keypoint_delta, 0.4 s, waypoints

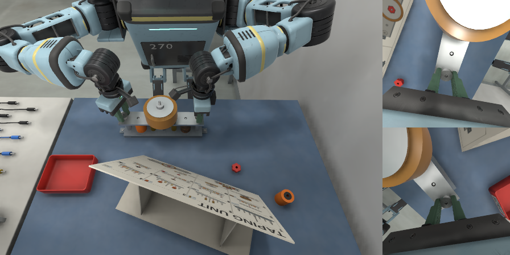R -217 548 397, 0 100 0, -39 0 -92, 25. L 48 549 402, 0 100 0, -4 0 100, 25. Base. Camera 652, 3 84 54, 100 -4 0

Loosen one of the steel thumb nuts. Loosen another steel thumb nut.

R500501500506500514494500486 L500500499500500515501500485 B500500500
